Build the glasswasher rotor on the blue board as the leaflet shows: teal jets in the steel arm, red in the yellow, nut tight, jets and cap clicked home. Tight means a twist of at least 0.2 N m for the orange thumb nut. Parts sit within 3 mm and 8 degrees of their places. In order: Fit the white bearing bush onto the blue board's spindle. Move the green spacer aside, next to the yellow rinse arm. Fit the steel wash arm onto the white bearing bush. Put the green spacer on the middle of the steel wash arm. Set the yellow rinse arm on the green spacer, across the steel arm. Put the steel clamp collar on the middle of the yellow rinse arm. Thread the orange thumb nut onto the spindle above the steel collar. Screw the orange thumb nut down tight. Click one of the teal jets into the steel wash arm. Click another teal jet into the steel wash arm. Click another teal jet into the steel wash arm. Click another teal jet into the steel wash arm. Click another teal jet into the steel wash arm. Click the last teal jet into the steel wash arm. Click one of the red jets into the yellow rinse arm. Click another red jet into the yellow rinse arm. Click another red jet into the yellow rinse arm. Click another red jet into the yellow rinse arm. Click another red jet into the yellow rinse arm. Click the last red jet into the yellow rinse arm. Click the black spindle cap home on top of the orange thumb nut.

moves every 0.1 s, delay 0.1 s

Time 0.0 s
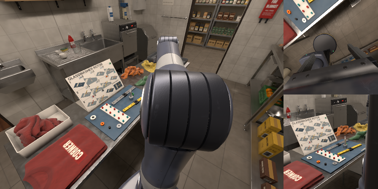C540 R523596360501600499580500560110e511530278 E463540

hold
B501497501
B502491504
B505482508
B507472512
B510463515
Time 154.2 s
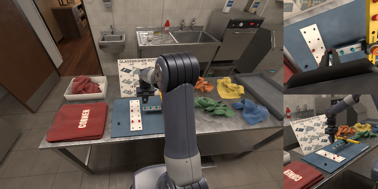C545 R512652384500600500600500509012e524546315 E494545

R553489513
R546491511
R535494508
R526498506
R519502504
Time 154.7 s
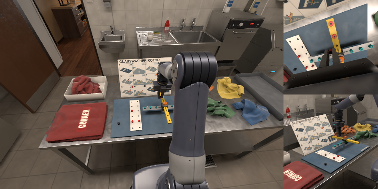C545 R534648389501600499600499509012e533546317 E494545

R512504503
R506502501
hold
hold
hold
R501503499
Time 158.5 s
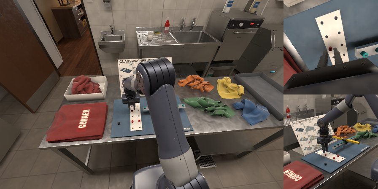C545 R483667378501600500600499509021e508553320 E494545

hold
R501499499
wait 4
R502499499
hold
hold
hold
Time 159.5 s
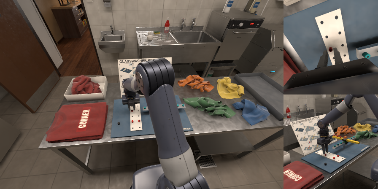C545 R483667378501600500600499509021e508553320 E494545

R501507499
R501514499
R501511500
R501504500501500500478
hold
hold
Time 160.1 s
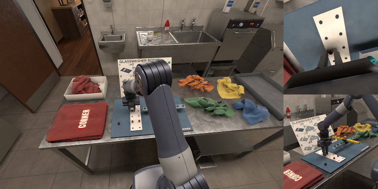C545 R483672378501600500600499509013e507555322 E494545

hold
R500498499
R500491499
R502482499
R510470498
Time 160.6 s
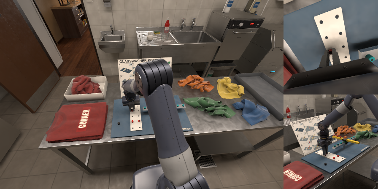C545 R483668378501600501600499509012e508553320 E494545

R520462495
R535465491
R548475488499500500500
R556483487
R558488486
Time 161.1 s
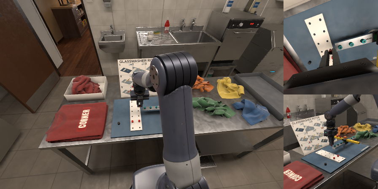C545 R503653373500600500600500509012e520542309 E494545

R559489486
R557490486
R550492487
R543494489
R534497492
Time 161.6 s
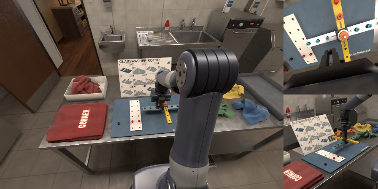C545 R531648366500600500600500509012e532537301 E494545

R525500495
R518503496
R512505497
R505503498
hold
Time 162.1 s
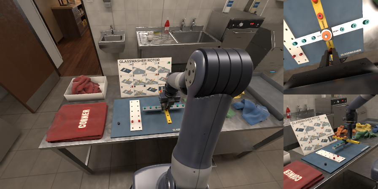C545 R539650364501600500600499509012e535536300 E494545

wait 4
R500500500
hold
hold
hold
R501503500
R502506500
R502507500
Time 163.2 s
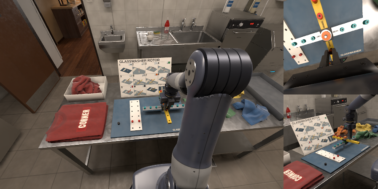C545 R539651364501600500600499509012e535537301 E494545

R501506500
R500507499
R500507499
R500503500
R500501500
